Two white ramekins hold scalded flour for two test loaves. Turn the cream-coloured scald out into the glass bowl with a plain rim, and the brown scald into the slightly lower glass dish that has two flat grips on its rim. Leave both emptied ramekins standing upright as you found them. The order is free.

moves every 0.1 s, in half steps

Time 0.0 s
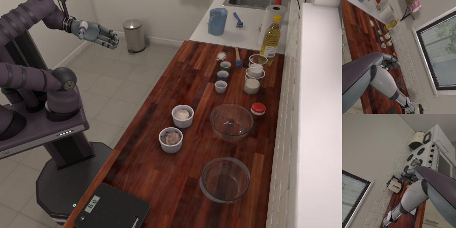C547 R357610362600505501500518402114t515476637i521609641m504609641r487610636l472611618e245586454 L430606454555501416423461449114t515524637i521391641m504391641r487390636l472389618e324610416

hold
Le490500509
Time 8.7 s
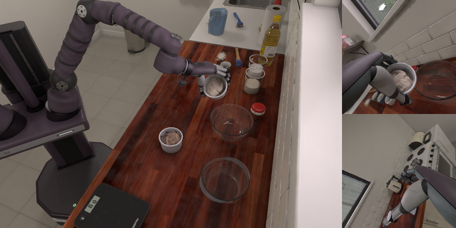C547 R357610362600505501500518402114t515476637i521609641m504609641r487610636l472611618e245586454 L541662441544590505411544484092t514510641i521403641m504402641r487406636l472402621e419592480

L594514507538526489500t501478503
L592516507538526489500
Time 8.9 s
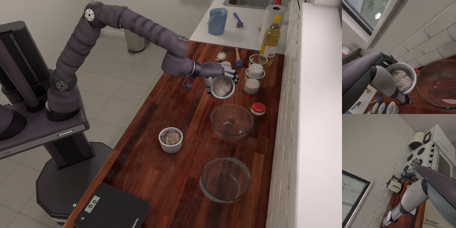C547 R357610362600505501500518402114t515476637i521609641m504609641r487610636l472611618e244586454 L549663442547588512412547496092t515510641i521403641m504402641r487406636l472402621e425596481

L590516506535524490500
L584516507529520491500
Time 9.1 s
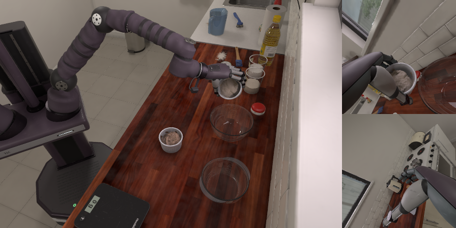C547 R357610362600505501500518402114t515476637i521609641m504609641r487610636l472611618e244586454 L557665443550585517413549506092t516510641i521403641m504402641r487406636l472402621e430601480

L559510505519512493500
L531504503511506495500r500504500
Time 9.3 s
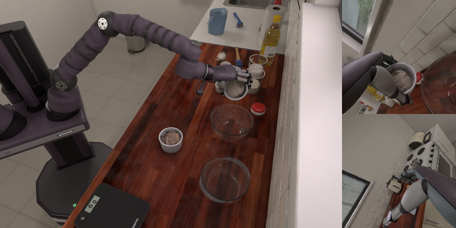C547 R357610362600505501500518402114t515476637i521609641m504609641r487610636l472611618e244586454 L562666444551584520414550512092t516510641i521404641m504402641r487406636l472402621e434605480

hold
hold
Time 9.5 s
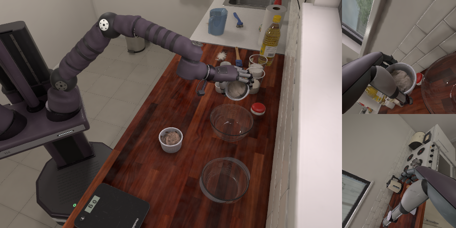C547 R357610362600505501500518402114t515476637i521609641m504609641r487610636l472611618e244586454 L563666443552583520415550513092t516510641i521403641m504402641r487406636l472402621e435606479

Lt498479502
hold
hold
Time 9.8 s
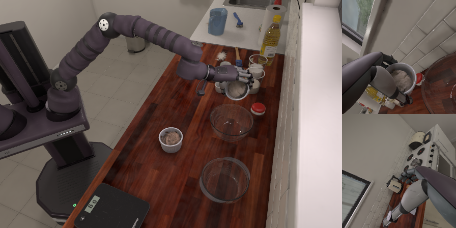C547 R357610362600505501500518402114t515476637i521609641m504609641r487610636l472611618e244586454 L563666443552583520415551513090t515508641i521404641m504403641r487407636l472402621e436606479

L496494501
L496492501
hold
